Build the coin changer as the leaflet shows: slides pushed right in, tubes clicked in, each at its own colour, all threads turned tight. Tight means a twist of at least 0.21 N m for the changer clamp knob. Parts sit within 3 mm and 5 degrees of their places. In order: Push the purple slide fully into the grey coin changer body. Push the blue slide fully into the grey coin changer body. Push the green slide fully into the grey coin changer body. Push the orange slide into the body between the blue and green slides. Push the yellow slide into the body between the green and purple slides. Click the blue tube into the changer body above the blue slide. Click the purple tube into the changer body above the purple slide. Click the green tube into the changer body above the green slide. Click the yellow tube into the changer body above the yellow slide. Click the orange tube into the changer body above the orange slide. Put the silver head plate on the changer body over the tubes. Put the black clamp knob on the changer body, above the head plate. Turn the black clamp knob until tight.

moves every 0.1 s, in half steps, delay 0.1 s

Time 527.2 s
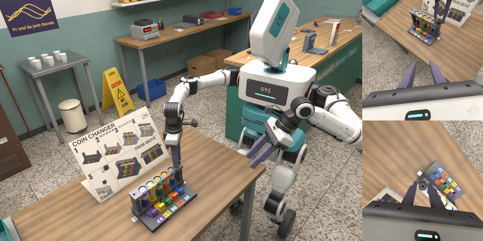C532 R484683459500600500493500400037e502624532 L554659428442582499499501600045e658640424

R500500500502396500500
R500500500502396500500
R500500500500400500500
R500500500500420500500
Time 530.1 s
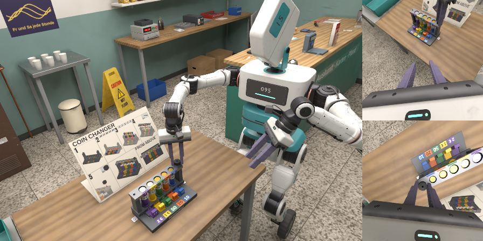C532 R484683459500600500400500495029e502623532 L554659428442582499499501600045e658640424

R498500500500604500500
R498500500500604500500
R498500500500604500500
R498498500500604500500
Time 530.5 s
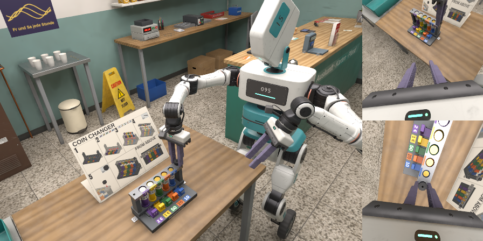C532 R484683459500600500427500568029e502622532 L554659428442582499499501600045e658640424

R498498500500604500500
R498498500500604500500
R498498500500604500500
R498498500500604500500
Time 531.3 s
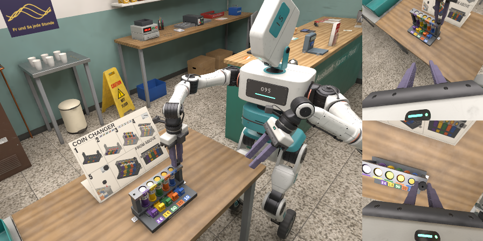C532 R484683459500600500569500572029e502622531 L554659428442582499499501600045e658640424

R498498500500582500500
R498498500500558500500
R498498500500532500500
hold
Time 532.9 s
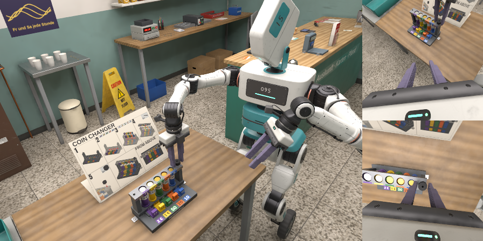C532 R484683459500600500557500582037e502622531 L554659428442582499499501600045e658640424

R500502500500396500500
R500500500500396500500
R500498500500396500500
R500500500500396500500
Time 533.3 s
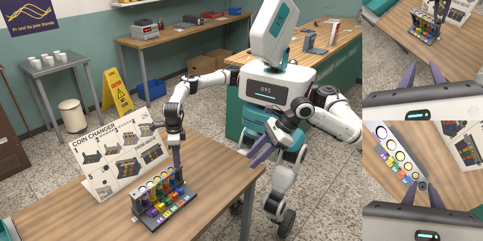C532 R484683459500600500491500600037e502622531 L554659428442582499499501600045e658640424

R500500500500396500500
R500500500500396500500
R500500500500398500500
R500500500500398500500
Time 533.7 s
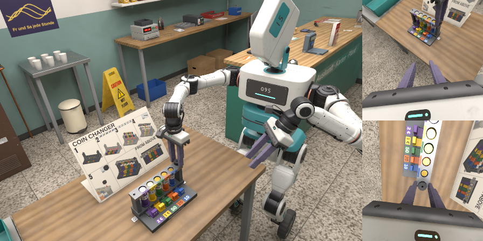C532 R484683459500600500423500563037e502623531 L554659428442582499499501600045e658640424

R500500500500396500500
R500500500500396500500
R500500500500396500500
R500500500500396498500
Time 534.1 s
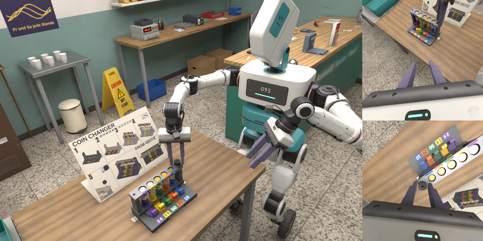C532 R484683459500600500401500490037e502623531 L554659428442582499499501600045e658640424

R500500500500396498500
R500500500500398500500
R500500500500398502500
R500500500500396500500
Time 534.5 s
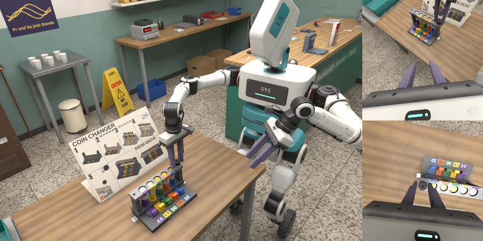C532 R484683459500600500437500422037e502624531 L554659428442582499499501600045e658640424

R500500500500396500500
R500500500500396500500
R500500500500396500500
R500500500500396500500
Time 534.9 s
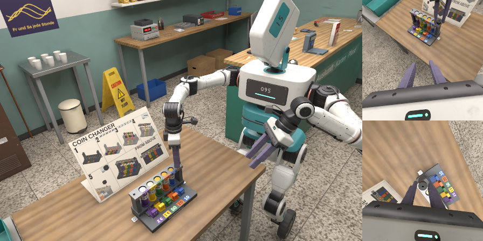C532 R484683459500600500512500401037e502624532 L554659428442582499499501600045e658640424

R500500500500396500500
R500500500500400500500
R500500500500420500500
R500500500500442500500
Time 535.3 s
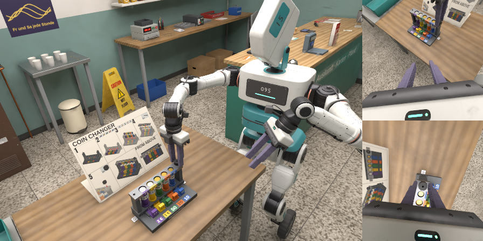C532 R484683459500600500577500436037e501624532 L554659428442582499499501600045e658640424

R500500500500468500500
hold
hold
R500500500500500502482
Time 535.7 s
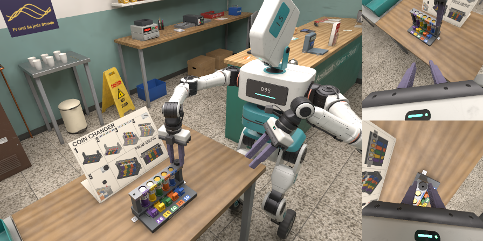C532 R484683459500600500588500453037e502625532 L554659428442582499499501600045e658640424

hold
hold
hold
hold
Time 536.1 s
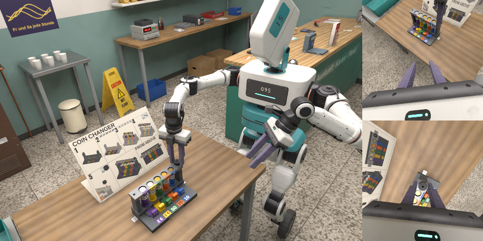C532 R484683459500600500588500453029e502624532 L554659428442582499499501600045e658640424

hold
R498500500502506500500
R498500500500534500500
R498500500500566500500
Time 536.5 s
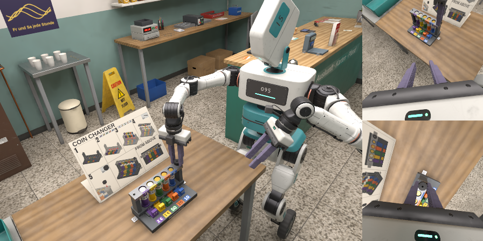C532 R484683459500600500586500449028e502624531 L554659428442582499499501600045e658640424

R498500500500588500500
R498500500500602500500e500492502
R498500500500606500500
R498500500500606500500
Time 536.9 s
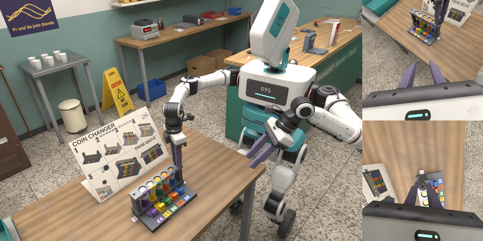C532 R484683459500600500534500406028e502624531 L554659428442582499499501600045e658640424

R498500500500606500500
R498500500500606500500
R498500500500606500500
R498500500500606500500
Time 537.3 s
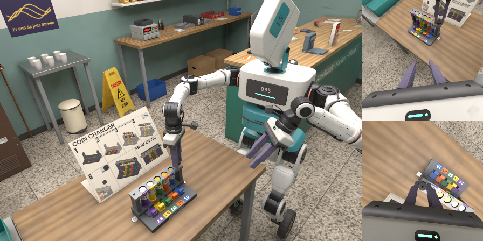C532 R484683459500600500455500411028e502623531 L554659428442582499499501600045e658640424

R498500500500606500500
R498500500500606500500
R498500502500604500500
R498500502500604500500
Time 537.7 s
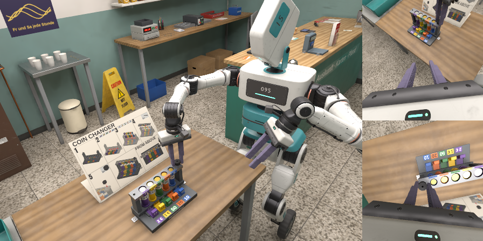C532 R484683459500600500404500470028e502623531 L554659428442582499499501600045e658640424

R498500502500606500500
R498500500500606500500
R498500500500606500500
R498500500500606500500
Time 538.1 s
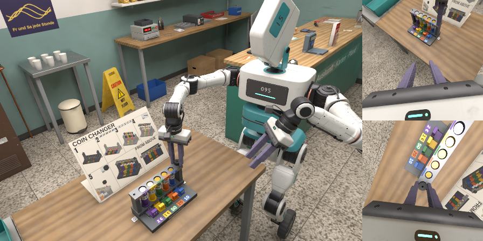C532 R484683459500600500412500548028e502623532 L554659428442582499499501600045e658640424

R498500502500606500500
R498498502500606500500
R498498500500606500500
R498498500500604500500
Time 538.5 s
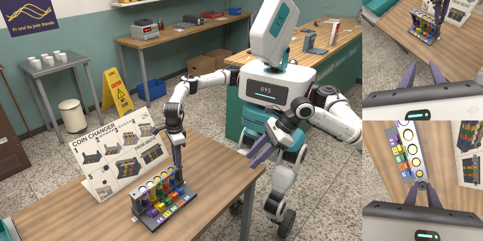C532 R484683459500600500484500599028e502623532 L554659428442582499499501600045e658640424

R498498500500596500500
R498498500500586500500
R498498500500572500500e502490502
R498498500500562500500
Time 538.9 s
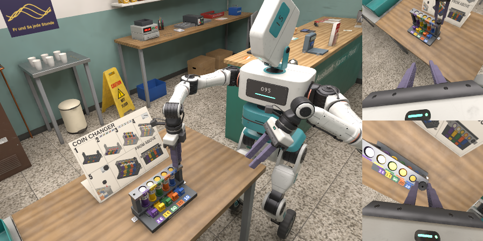C532 R484683459500600500542500591028e502622531 L554659428442582499499501600045e658640424

R498498500500556500500
R498498500500554500500
R498498500500556500500
R498498500500556500500
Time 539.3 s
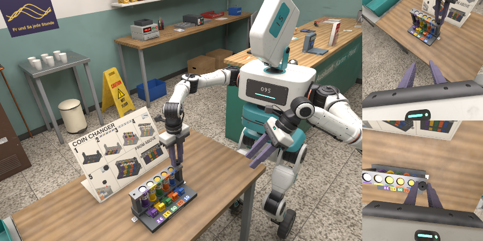C532 R484683459500600500576500565028e502621532 L554659428442582499499501600045e658640424

R498498500500556500500
R498498500500558500500
R500498500500560500500
R500498498500556500500
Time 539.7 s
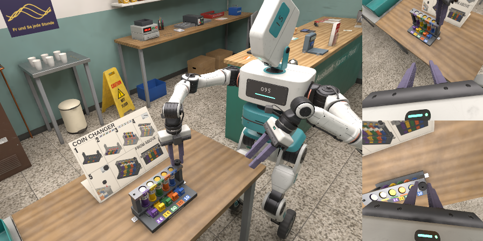C532 R484683459500600500596500529029e502621532 L554659428442582499499501600045e658640424

R500498498500534500500
hold
hold
R498500498500500500510
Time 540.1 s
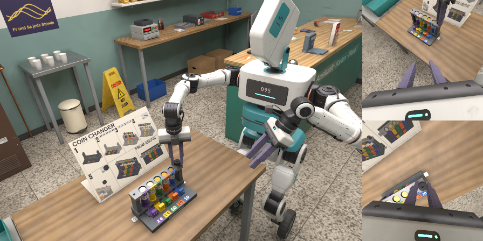C532 R484683459500600501600500509028e502621531 L554659428442582499499501600045e658640424

R498500498500500500508
hold
hold
R504500499500496500500
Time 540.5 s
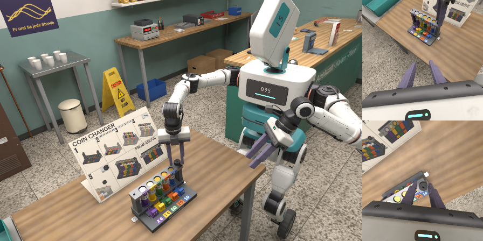C532 R484683459500600501600500509038e503621531 L554659428442582499499501600045e658640424

R504500499500474500500
R500500500500450500500
R500500500500432500500
R500500500500422500500
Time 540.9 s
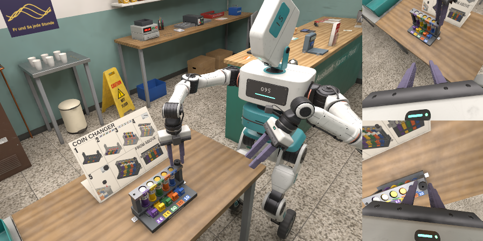C532 R484683459500600501594500534036e503621531 L554659428442582499499501600045e658640424

R500500500500420500500
R500500500500424500500
R500500500500438500500
R500500500500454500500
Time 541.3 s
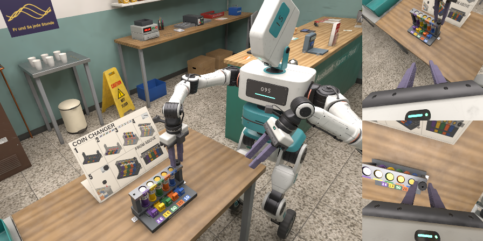C532 R484683459500600501560500580036e502621531 L554659428442582499499501600045e658640424

R500500500500476500500
hold
hold
R500500500500500500483
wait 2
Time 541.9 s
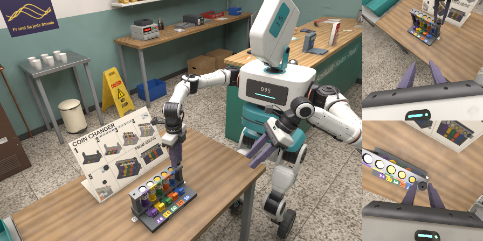C532 R484683459500600501546500589036e502622531 L554659428442582499499501600045e658640424

hold
hold
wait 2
R500500500500508500500
R500500500500514500500
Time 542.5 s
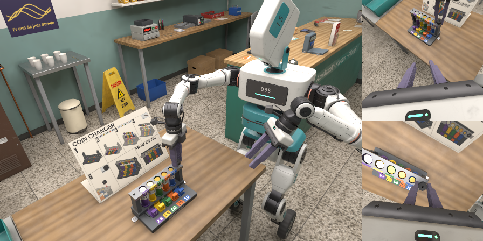C532 R484683459500600501546500589029e502622531 L554659428442582499499501600045e658640424

R500500500500518500500
R500500500500522500500
R500500500500528500500
R500500500500530500500
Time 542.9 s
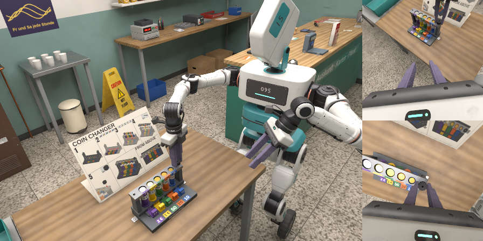C532 R484683459500600500556500583029e502621531 L554659428442582499499501600045e658640424

R500500500500520500500
R500500500500508500500
hold
hold
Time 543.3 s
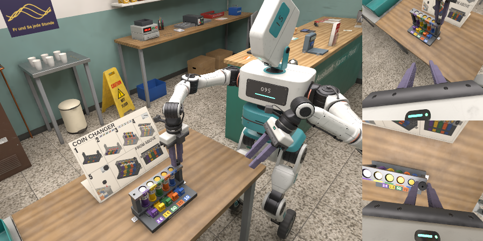C532 R484683459500600500567500574028e502621531 L554659428442582499499501600045e658640424

R498500500500500500514
R498498500
R498488500
R498474500498500500515
R500452502492498502500
R501438506484498503500
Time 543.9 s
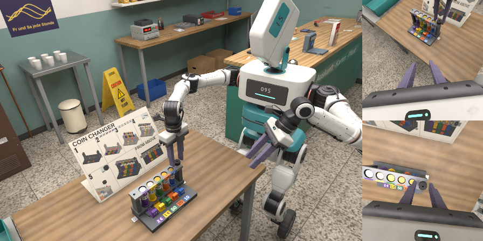C532 R484680459500600500568501574043e502620532 L554659428442582499499501600045e658640424

R496430513473496509500
R491428518462496513500
R488420525457500518500
R487412527457502520503
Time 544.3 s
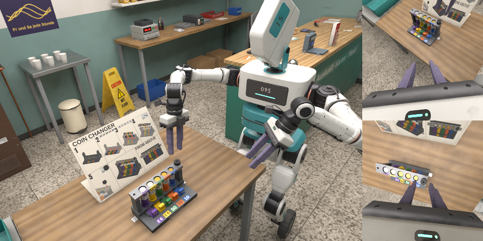C532 R483665461493598480565520573043e494614549 L554659428442582499499501600045e658641424

R487414529461502520500
R487422529465502519500e491488591
R488442525476502515500e496492566
R493464516485502509500
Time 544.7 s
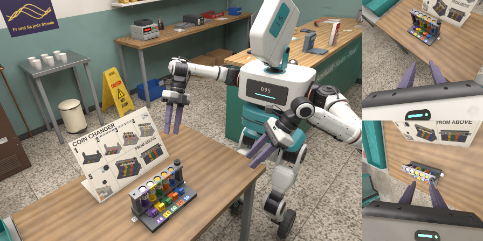C532 R480647468478584451561551561046e488611573 L554659428442582499499501600045e658641424

R497486505
R500496500
R500500500500500500500
R500500500
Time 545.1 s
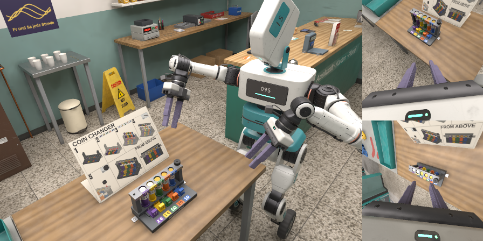C532 R479642470474580446559558556046e488611577 L554659428442582499499501600045e658640424

hold
hold
hold
hold
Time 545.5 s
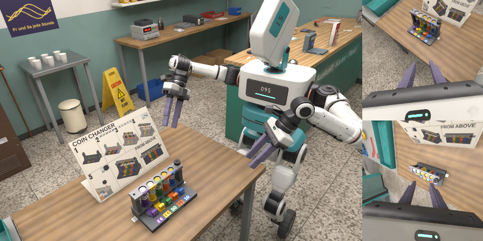C532 R479642470474580445559558556046e488611578 L554659428442582499499501600045e658640424

hold
hold
hold
hold
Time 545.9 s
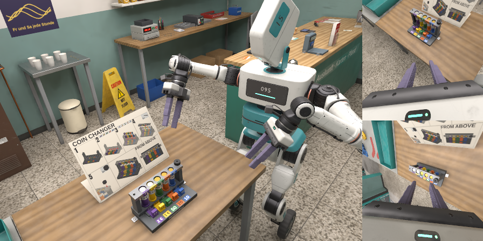C532 R479642470474580446559558556046e488611577 L554659428442582499499501600045e658640424

done
